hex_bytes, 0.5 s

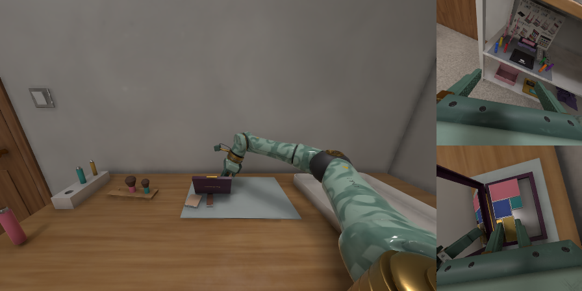R 12 364 565, -44 90 1, 2 0 100, 25. L -409 521 -195, -15 48 86, 98 -7 21, 110. Base. Head -46 19. Camera 1203, 0 32 95, 100 0 0

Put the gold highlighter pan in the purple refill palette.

7E67E8829800800800CFB800800800800800800000800800800800800
